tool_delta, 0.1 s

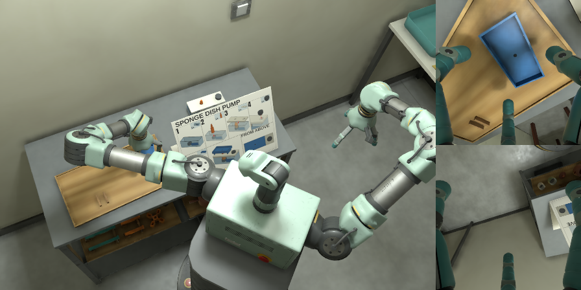R 533 1337 770, 0 100 0, -90 0 43, 142, tips 0 -82 147, 71 41 147, -71 41 147. L -230 1600 813, 0 100 0, 98 0 18, 102, tips 0 59 146, 51 -29 147, -51 -30 147. Base. Camera 2477, 4 88 47, 100 -4 0

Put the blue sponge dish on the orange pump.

R500500500 L500500515500500500492t500497500i496502500m503502500 B500500500
